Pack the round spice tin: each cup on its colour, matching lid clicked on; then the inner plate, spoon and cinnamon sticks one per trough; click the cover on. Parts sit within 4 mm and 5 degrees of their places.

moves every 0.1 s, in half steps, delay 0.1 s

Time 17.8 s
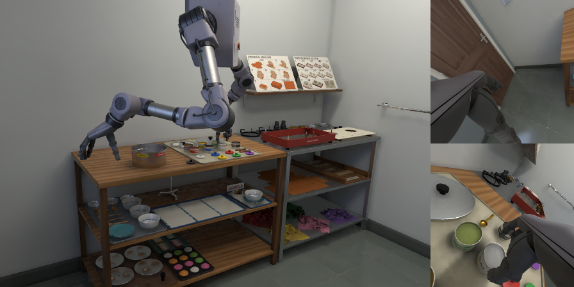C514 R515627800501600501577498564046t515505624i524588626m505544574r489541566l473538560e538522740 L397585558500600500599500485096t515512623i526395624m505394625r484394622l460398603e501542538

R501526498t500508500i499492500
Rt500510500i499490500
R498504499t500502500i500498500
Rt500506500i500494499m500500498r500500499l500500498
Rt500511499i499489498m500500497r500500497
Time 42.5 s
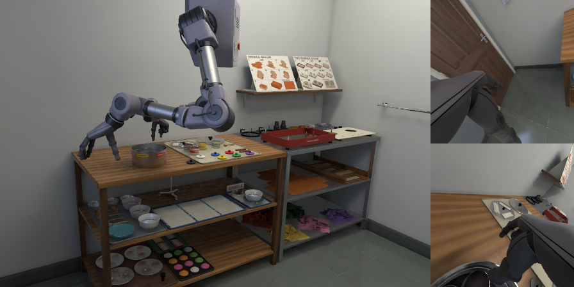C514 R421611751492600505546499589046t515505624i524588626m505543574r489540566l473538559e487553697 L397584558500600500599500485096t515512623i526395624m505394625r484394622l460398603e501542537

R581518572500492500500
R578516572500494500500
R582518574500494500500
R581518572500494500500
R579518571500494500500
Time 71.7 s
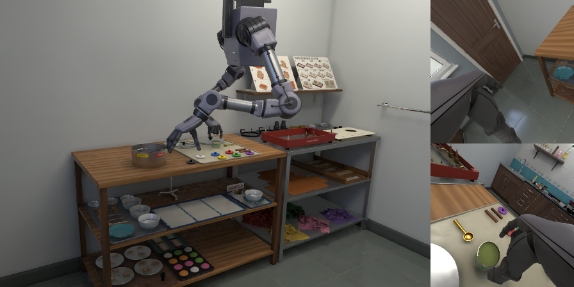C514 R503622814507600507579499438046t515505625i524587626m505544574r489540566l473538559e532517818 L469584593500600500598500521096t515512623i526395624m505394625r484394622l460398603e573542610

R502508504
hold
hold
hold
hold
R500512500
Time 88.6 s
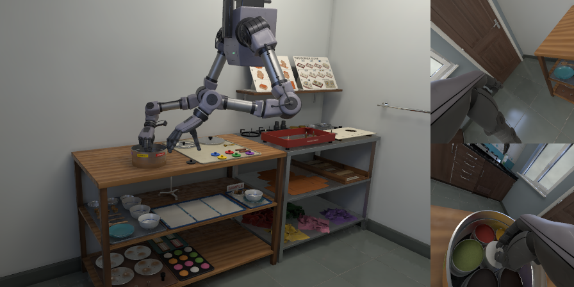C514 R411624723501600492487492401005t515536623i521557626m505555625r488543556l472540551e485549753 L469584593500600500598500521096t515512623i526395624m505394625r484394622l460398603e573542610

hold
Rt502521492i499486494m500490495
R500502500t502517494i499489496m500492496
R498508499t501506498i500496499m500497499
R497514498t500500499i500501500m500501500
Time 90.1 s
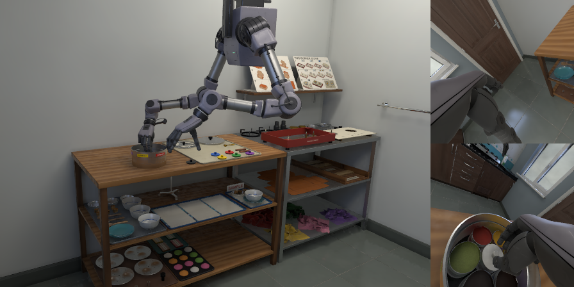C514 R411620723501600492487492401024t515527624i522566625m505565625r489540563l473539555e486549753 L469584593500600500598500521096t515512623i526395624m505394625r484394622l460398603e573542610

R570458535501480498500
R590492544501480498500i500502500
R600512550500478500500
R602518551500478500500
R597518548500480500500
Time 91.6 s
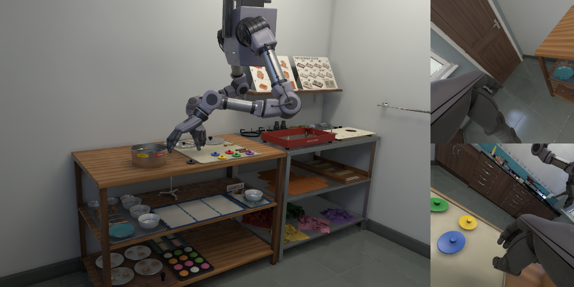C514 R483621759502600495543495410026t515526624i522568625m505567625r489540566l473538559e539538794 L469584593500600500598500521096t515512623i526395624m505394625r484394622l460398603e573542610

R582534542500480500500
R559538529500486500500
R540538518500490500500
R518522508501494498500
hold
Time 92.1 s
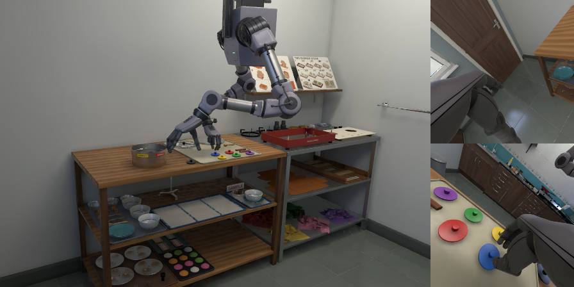C514 R502630769502600496556495418026t515526624i522568625m505567625r489540566l473538559e547533796 L469584593500600500598500521096t515512623i526395624m505394625r484394622l460398603e573542610

hold
hold
hold
hold
R498500499
hold
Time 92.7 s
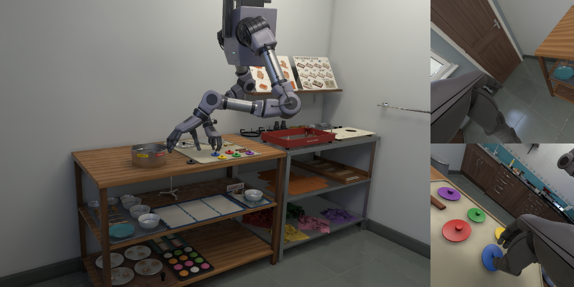C514 R503631769503600496557496418026t515526624i522568625m505567625r489540566l473538559e547534795 L469584593500600500598500521096t515512623i526395624m505394625r484394622l460398603e573542610

hold
hold
R500510500t500503500i500497500m500497500
R500518500i500498500m500498500
R498520499t501512497i499494498m500494498r500500498l500500498
R500518500t500501500i500498500m500498500r500500501l500499500
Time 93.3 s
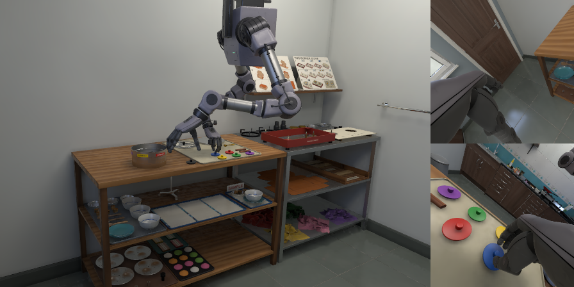C514 R503633769503600496557495418022t515528624i522566625m505565625r489540566l473538559e546535793 L469584593500600500598500521096t515512623i526395624m505394625r484394622l460398603e573542610

R500512500t500501501i500497501m500496501r500500501l500500501
Ri500498501r500500501l500500501
R500500500t500502501i500495500m500495500
Rt500504500i499494500m500494500
Rt500505500i499494500m500495500
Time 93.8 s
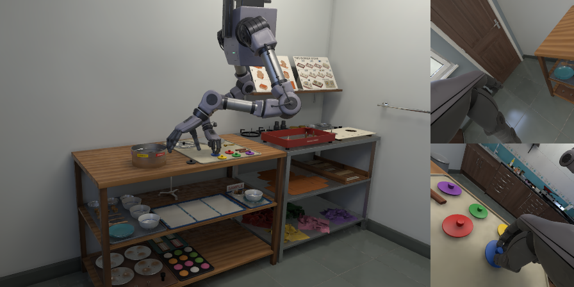C514 R503635769503600496557495418013t515532624i522560626m505560625r489540566l473538560e545537791 L469584593500600500598500521096t515512623i526395624m505394625r484394622l460398603e573542610

Rt500501500i500499500m500495500
R497488501t500506498i500495498m500497498
R494464499501504503500t502517494i499490496m500493496r500500497l500500498
R479444493500510500500t502522492i499488496m500492495
R453432485500518500500t502522492i499488496m500491496r500500497l500500497
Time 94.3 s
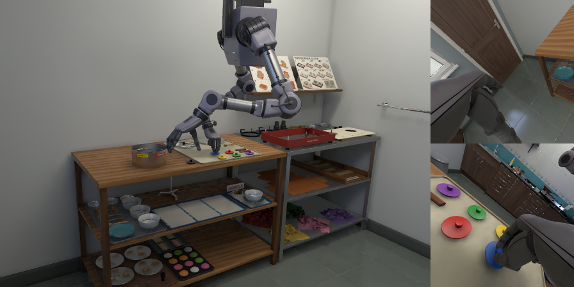C514 R502632769502600497556496417007t515534624i521557626m505555625r489540565l473538559e547534794 L469584593500600500598500521096t515512623i526395624m505394625r484394622l460398603e573542610

R425440474500524500500t503524491i499487495m500490495r500500497
R406460467498526499500t503526489i499485494m500489494r500500497l500500498
R399478463498524499500t503524490i499486494m500490494r500500497l500500498
R397482462500524500500t502519493i499488495m500492496r500501497l500500498
R397482462500526500500l500501498
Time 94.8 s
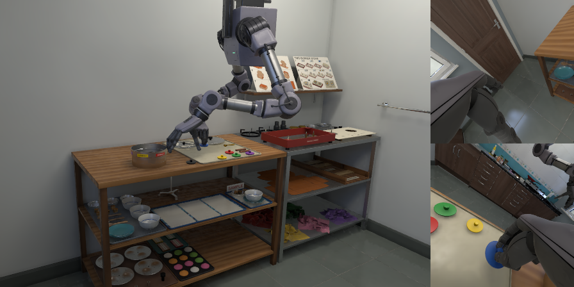C514 R482619762502600496538496408005t515536624i521557626m505555625r489540560l473538555e538535799 L469584593500600500598500521096t515512623i526395624m505394625r484394622l460398603e573542610

R395482463499526502500r500501497l500501498
R395482463499524502500r500501498l500501498
R395482463500526500500
R397482462500526500500
R399482463499524502500t503520492r500501499l500501499
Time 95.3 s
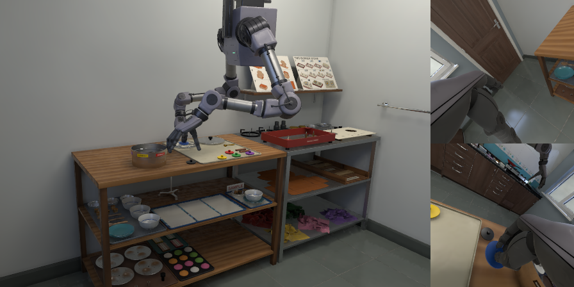C514 R453614752501600496515496401006t515535624i521557626m505555625r488542557l473539552e522544788 L469584593500600500598500521096t515512623i526395624m505394625r484394622l460398603e573542610

R399482463501524503500
R395480463502526501500t503519493l500501499
R395480463500526500500t503522491i499487494m500491495
R396482464500524500500t503524490i499485494m500490495
R398486465501524503500t503527488i499484493m500488494
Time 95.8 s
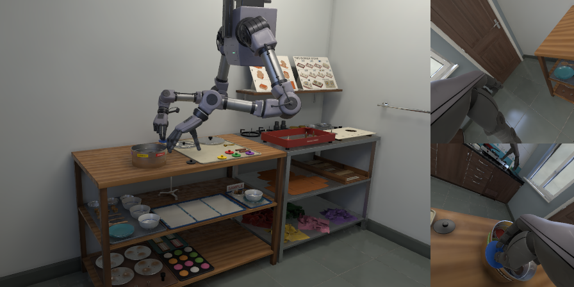C514 R425609741500600495491495400005t515536624i521557626m505555625r488543556l472540551e503550774 L469584593500600500598500521096t515512623i526395624m505394625r484394622l460398603e573542610

R401492464501524503500
R418504470502520501500
R439520477502516501500
R466524487499512502500
R489514496
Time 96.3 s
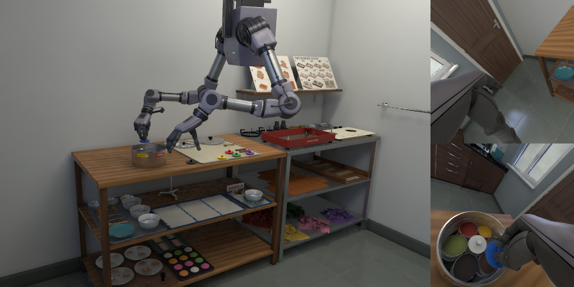C514 R401609733499600496472496404005t515536624i521557625m505555625r488543556l472540551e484548760 L469584593500600500598500521096t515512623i526395624m505394625r484394622l460398603e573542610

Rt503523490i499485494m500490494
R500500500502500501500t502518493i499488495m500492496
hold
hold
R499532502496500500500i499488496
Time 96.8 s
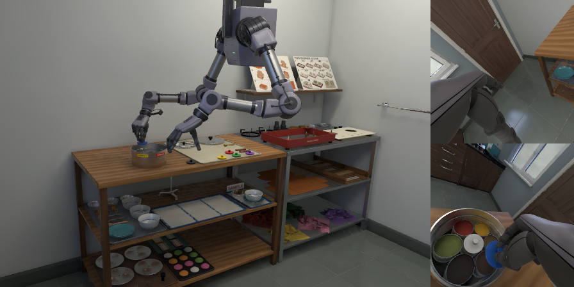C514 R400610732499600496470496405005t515536624i521557625m505555625r488543556l472540551e483548759 L469584593500600500598500521096t515512623i526395624m505394625r484394622l460398603e573542610

R499560502493500501500
R501556503t503520493i499487496
R499540502t503523491i499485494m500490495
R496528502t503525489i499484493m500489494
R496520502t502519493i499488495m500492496
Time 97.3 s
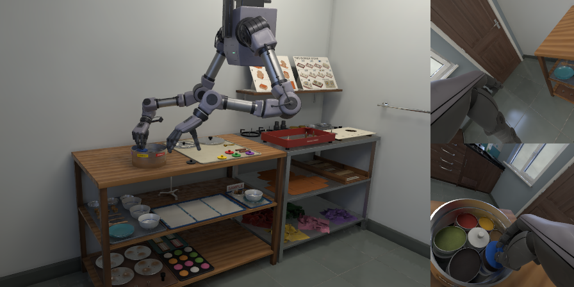C514 R399622732499600493470492405005t515536624i521557626m505555625r488543556l472540551e479546758 L469584593500600500598500521096t515512623i526395624m505394625r484394622l460398603e573542610

R498516503
R500516500
R503516499
R506520501
R513528501t503521492i499486495m500491496
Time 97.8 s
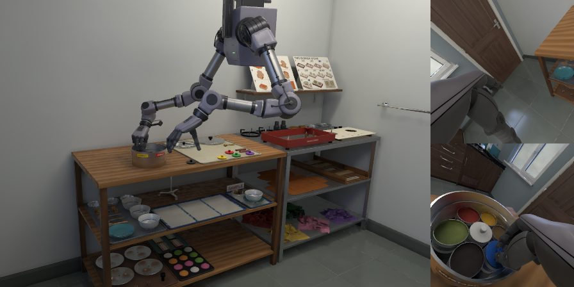C514 R399626733498600493470492405005t515536624i521557626m505555625r488543556l472540551e476544757 L469584593500600500598500521096t515512623i526395624m505394625r484394622l460398603e573542610

R518534501t503524490i499485494m500489494
R521536500t503526488i499484493m500488493
R519534499
R511518497
R502500497t502525490
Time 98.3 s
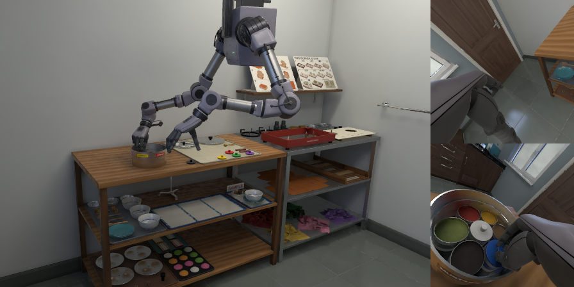C514 R399627733498600493470493405005t516537623i521559626m505555624r488543556l472540551e476544757 L468585593500600500598500521096t515512623i526395624m505394625r484394622l460398603e573542610

R501488498
R501478498
R498482499t502519493i499487496m500491496
Rt502518493i499488496
hold
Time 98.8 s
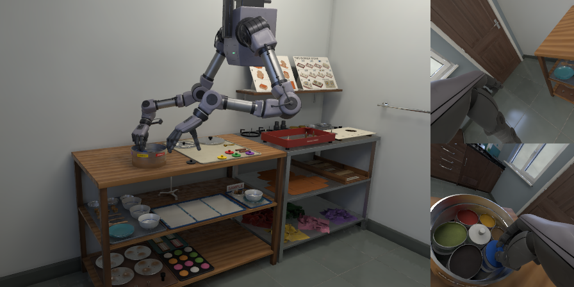C514 R399624733499600493470493405005t515537624i521558626m505555625r488543556l472540551e478545757 L469584593500600500598500521096t515512623i526395624m505394625r484394622l460398603e573542610

R500498500
hold
hold
hold
R499506502t501512496i499492497m500494497
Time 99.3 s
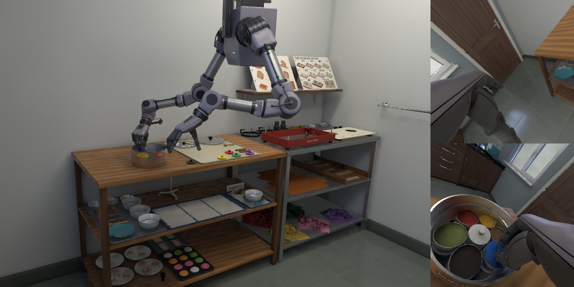C514 R399623733498600493470493405005t515537624i521558626m505555625r488543556l472540551e478545757 L469584593500600500598500521096t515512623i526395624m505394625r484394622l460398603e573542610

R499514502t500503499i500498499m500499499
R500516500t500499500i500501500m500501500
R501510498t500501500
Rt500501500
Rt500500499i500501500m500501500
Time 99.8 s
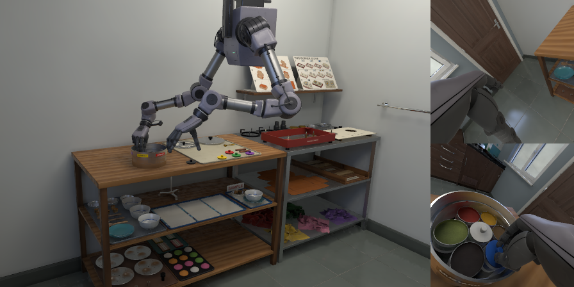C514 R399626733499600493470493405009t516535624i522560626m505556625r488543556l472540551e476544757 L469584593500600500598500521096t515512623i526395624m505394625r484394622l460398603e573542610

R500500500t500497500i500503500m500503500
R500494500t500493500i501506500m500508500r500499503l500499502
R500474500i500505499m500508500r500499505l501498505
R504452500t500497500i500502499m500505500r500499505l501498506
R523434499m500501500r500499506l500499505
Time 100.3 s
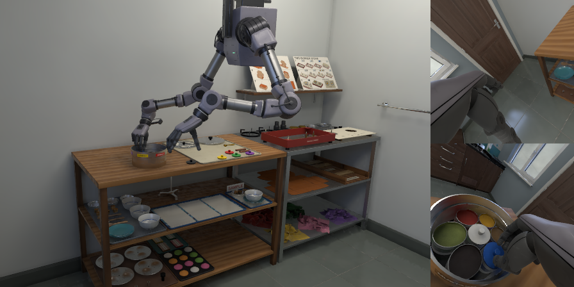C514 R399622733498600493470493405022t515528624i522566625m505565625r488542559l473538554e478545757 L469584593500600500598500521096t515512623i526395624m505394625r484394622l460398603e573542610

R545428498501504498500t500499500i500501500m500502500r500499505l500500504
R574454496t500498500i500502500r500499504
R597486495500504500500m500502500
R609504495500504500500
R611512494501504498500
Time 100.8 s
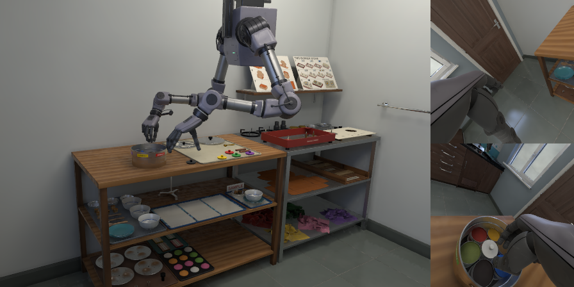C514 R417610732498600494467493406025t515527624i522567625m505567625r489540566l473538559e499551763 L469584593500600500598500521096t515512623i526395624m505394625r484394622l460398603e573542610

R608514492501506498500
R607514494
R610514493500504500500
R607514494500504500500
R607518494501504498500
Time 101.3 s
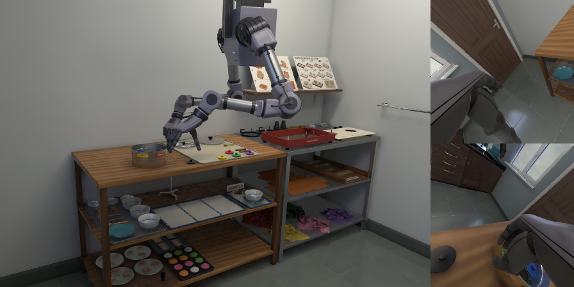C514 R446614730498600495462494407026t515527624i522567625m505567625r489540566l473538559e529552765 L469584593500600500598500521096t515512623i526395624m505394625r484394622l460398603e573542610

R601526496503504499500
R579550494503504499500
R558572496501504498500
R526568499500504500500
R507552499
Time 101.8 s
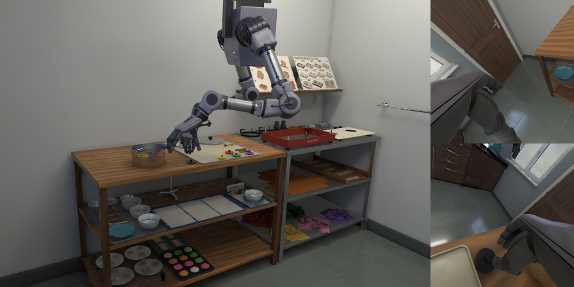C514 R468626729498600496459496409026t515527624i522567625m505567625r489540566l473538559e549547761 L469584593500600500598500521096t515512623i526395624m505394625r484394622l460398603e573542610

R500530500
R500510500
hold
R500500500
R500502500t500501500i500499500m500498500
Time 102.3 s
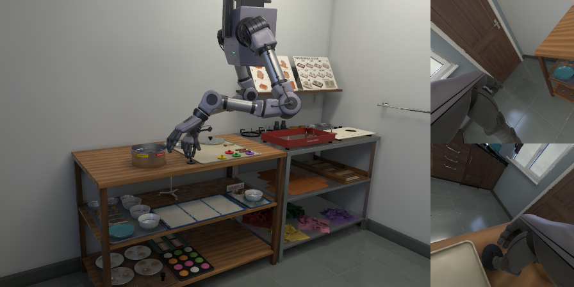C514 R468632729498600496458496409026t515527624i522567625m505567625r489540566l473538559e548547760 L469584593500600500598500521096t515512623i526395624m505394625r484394622l460398603e573542610

R500510500t500502500m500499500
R499516502t500509498i500496499m500496498r500500498l500500499
R499520502t500502500i500498500m500497500r500500501l500499500
R500518500t500502501i500497501m500496501r500500501
R501512498t500500501i500497501m500497501l500500501
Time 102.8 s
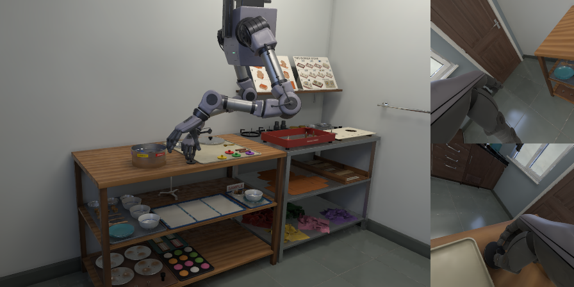C514 R468635730498600496458496409018t515531624i522564625m505563625r489540566l473537559e546548760 L469584593500600500598500521096t515512623i526395624m505394625r484394622l460398603e573542610

R500504500t500503500i500495500m500495500
Rt500504500i499493500m500495500
Rt500504500i499494500m500495500
Rt500504500i499494500m500495500
R502496501500502500500t500501500i500497499m500499500
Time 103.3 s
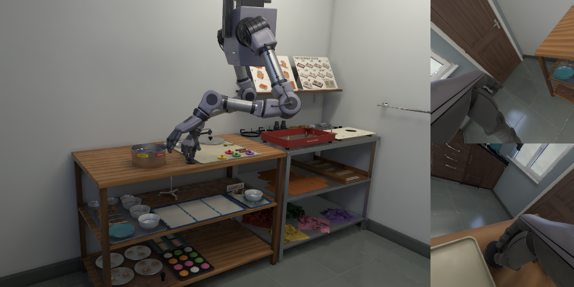C514 R468636730498600496458496409009t515534625i521558626m505557626r489540566l473538560e546548759 L469584593500600500598500521096t515512623i526395624m505394625r484394622l460398603e573542610

R502476501500506500500t501512496i499492497m500495497r500500498l500500498
R498452499500510500500t502523491i499488495m500491495r500500497
R493430501500520500500t503529487i499485494m500488493r500500497l500500497
R483418502500530500500r500500497
R459422504500536500500t504527488i499484493m500487493r500500497l500500498
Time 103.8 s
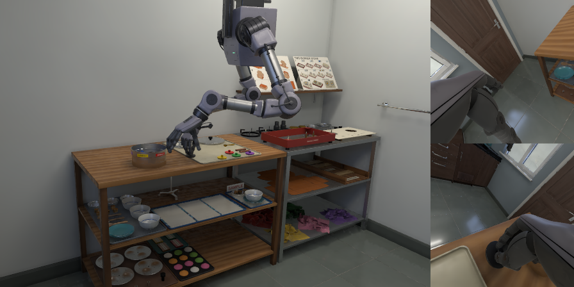C514 R467624730497600497448496415005t515536624i521557626m505556625r489540563l473538557e551546759 L469584593500600500598500521096t515512623i526395624m505394625r484394622l460398603e573542610

R432438507500538500500i499483493r500500497l500500498
R412458512500536500500r500500497l500500498
R404470512500536500500
R404478512500536500500t504524490i499485494m500488494r500501497l500501498
R404480512502538501500t504527488i499483493m500487493l500501498
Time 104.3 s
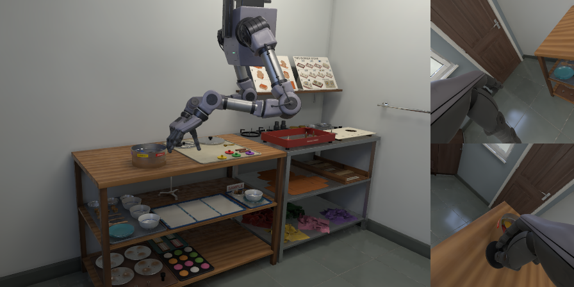C514 R446611732497600497422496437005t515536624i521556626m505555625r489540559l473538554e546548755 L469584593500600500598500521096t515512623i526395624m505394625r484394622l460398603e573542610

R403482514502538501500l500501498
R405484513500536500500r500501499l500501498
R408490512502536501500
R418500511502532501500
R436514507502526501500
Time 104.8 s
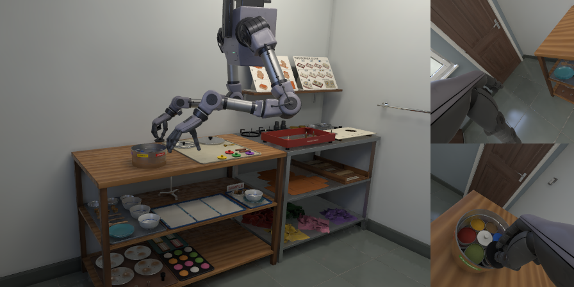C514 R421607736496600499406496467005t515536624i521557626m505555625r488542556l472539551e527554750 L469584593500600500598500521096t515512623i526395624m505394625r484394622l460398603e573542610

R455522507502520501500
R481516501
R496508500
hold
hold
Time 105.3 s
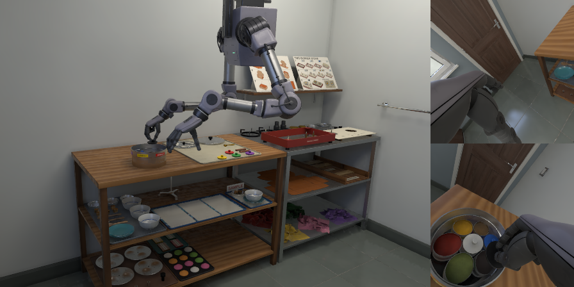C514 R413611737496600500402496478005t515536624i521557626m505555625r488542556l472539551e518554747 L469584593500600500598500521096t515512623i526395624m505394625r484394622l460398603e573542610

hold
hold
hold
R502500501
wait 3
R501530498495502504500
R501558498490502506500
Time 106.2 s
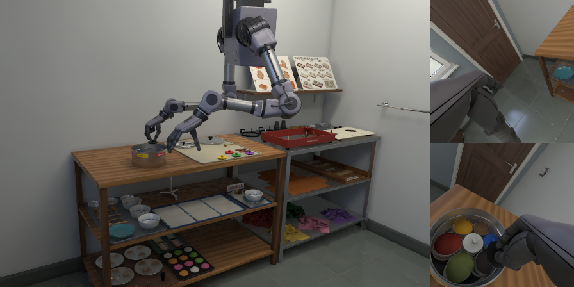C514 R413611737496600500402496478005t515536624i521557626m505555625r488542556l472539551e518554747 L469584593500600500598500521096t515512623i526395624m505394625r484394622l460398603e573542610

R503558499493500505500
R499540502
R501528503
R501522505
R501516505
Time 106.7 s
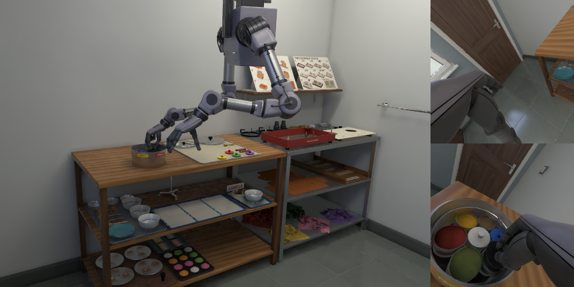C514 R413623737493600495403492479005t515536624i521557626m505555625r488542556l472539551e517554749 L469584593500600500598500521096t515512623i526395624m505394625r484394622l460398603e573542610

R501514503
R503518499
R507522499
R513526501
R518534501
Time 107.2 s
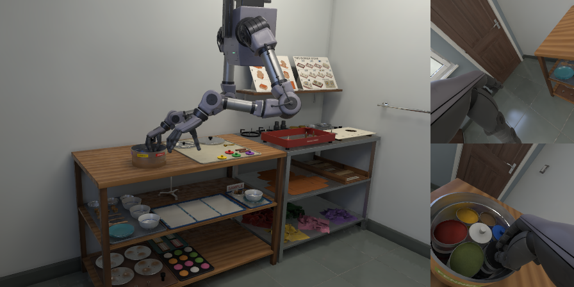C514 R413626738492600495403491479005t515536624i521557626m505555625r488542556l472539551e517554749 L469584593500600500598500521096t515512623i526395624m505394625r484394622l460398603e573542610

R518536501
R516532500
R507518499
R501500498
R498488499
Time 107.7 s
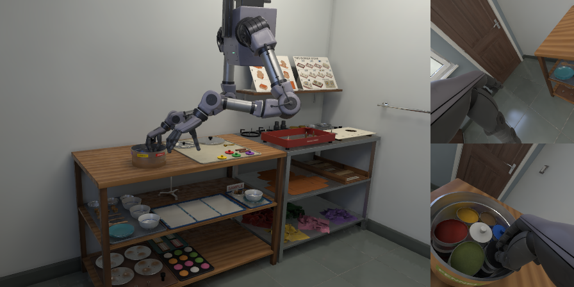C514 R413626738492600495403491479005t515537623i521557626m505555625r488542556l472539551e517554749 L468585593500600500598500521096t515512623i526395624m505394625r484394622l460398603e573542610

R498478499
R498480499t502520493i499487495m500490496r500501499l500501499
Rt502519493m500491496
hold
Rt503523491m500489495
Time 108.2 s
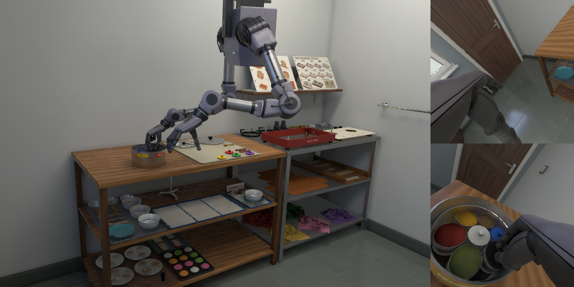C514 R413623737493600495403492479006t515536624i521557626m505556625r488543555l472540550e517554749 L469584593500600500598500521096t515512623i526395624m505394625r484394622l460398603e573542610

R499502502t502518493i499489496m500491496
R500508500t501506498i500496499m500497499
R500514500t500499500i500501500m500501500
R498514499
R497510501
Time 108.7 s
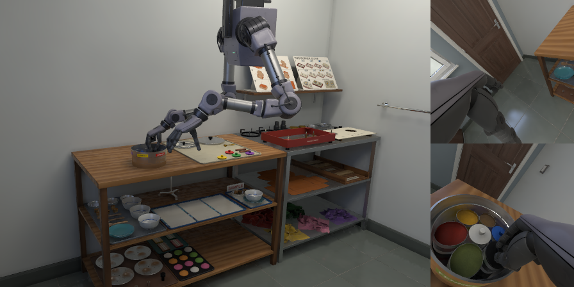C514 R413625737493600495403492479008t515534624i521558626m505556626r488543555l472540550e517554749 L469584593500600500598500521096t515512623i526395624m505394625r484394622l460398603e573542610

hold
R502500501t500499500i500502500m500502500
Rt500495500i501507500m500508500r500499502l500499501
R500496500t500493500i501509499m500509499r500499505l500499504
R500480500t500496500i501505499m500506499r500499506l500499505
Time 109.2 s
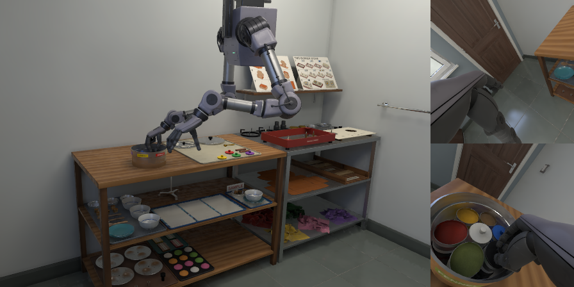C514 R413626737493600495403492479014t515532624i522561626m505560626r488543556l472540551e517554749 L469584593500600500598500521096t515512623i526395624m505394625r484394622l460398603e573542610

R500464500t500499500i500501499m500501500r500499505l500499505
R500446500t500501500i500498500r500499505l500499504
R500432500r500499504l500499504
R500426500t500501500r500499503
R500430500
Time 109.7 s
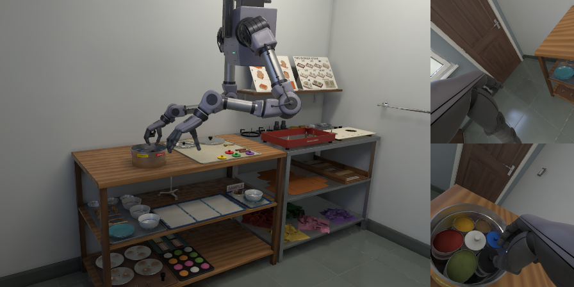C514 R413615737492600495403492479021t515529624i522565625m505565625r489541564l473538558e519554750 L469584593500600500598500521096t515512623i526395624m505394625r484394622l460398603e573542610

R500444500
R500460500
R500480500
hold
hold
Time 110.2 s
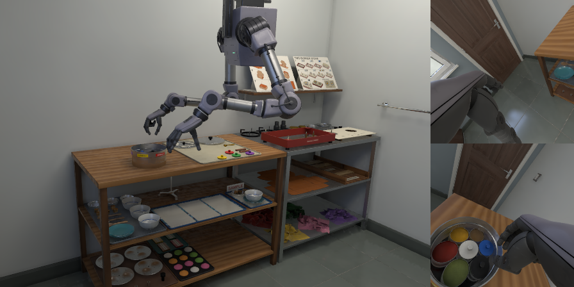C514 R413601738493600495403492479021t515529624i522564625m505565625r489540566l473538559e521554750 L469584593500600500598500521096t515512623i526395624m505394625r484394622l460398603e573542610

R500500500
B502505496
B504514490
B507524482
B509534475
B512542468
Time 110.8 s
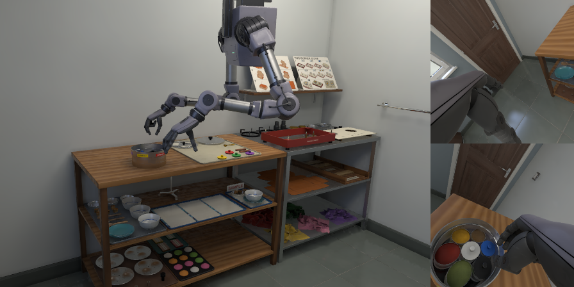C514 R415601735493600495402492483021t515529624i522564625m505565625r489540566l473538559e522554745 L464585588500600500598500517096t515512623i526395624m505394625r484394622l460398603e570542604

B514548463
B516554458
B518560454
B519563452
R498500499 B520565450
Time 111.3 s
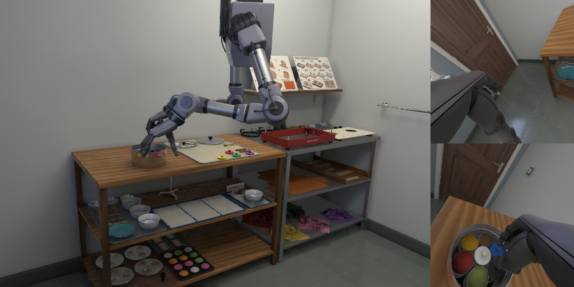C514 R419601723492600497400492498020t515529624i522564625m505565625r489540566l473538559e526554719 L445585571500600500600500502096t515512623i526395624m505394625r484394622l460398603e553542572

B520564451
B520564451
B519561453
B518556457
B516552459
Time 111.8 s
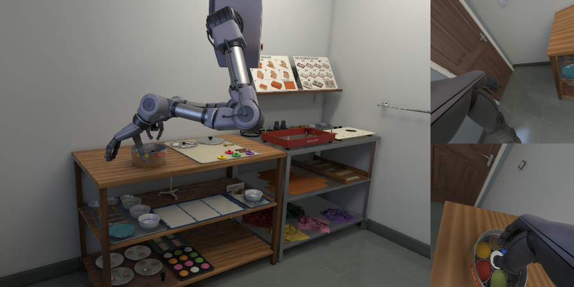C514 R420601708491600498402492516020t515529624i522564625m505565625r489540566l473538559e525554684 L419584554500600500599500484096t515512623i526395624m505394625r484394622l460398603e525542535

B514547464
B511539470
B508529478
B505520484
B503511492
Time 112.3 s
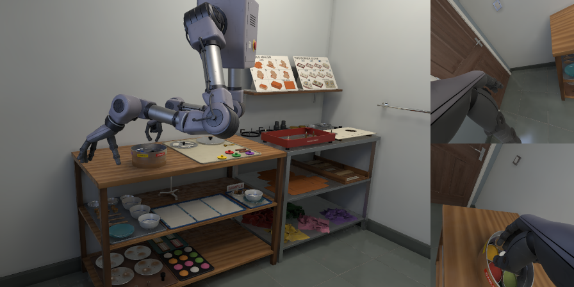C514 R420601700491600499404492527020t515529624i522564625m505565625r489540566l473538559e521554661 L401584546500600500596500473096t515512623i526395624m505394625r484394622l460398603e502542513

hold
hold
hold
hold
hold
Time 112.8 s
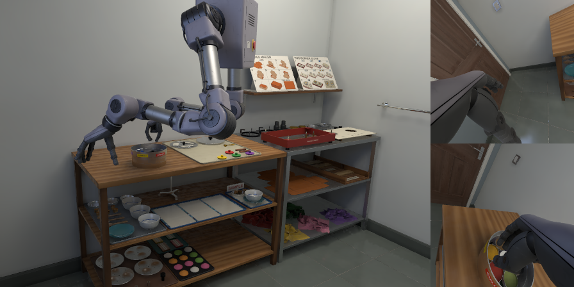C514 R420601699491600499404492528020t515529624i522564625m505565625r489540566l473538559e521554659 L400584546500600500596500472096t515512623i526395624m505394625r484394622l460398603e500542511

hold
R521504512500508500500t500498500i500502500m500502500
R543508525500518500500t500497500i500503500m500503500
R568514539501528498500
R579516547501534498500
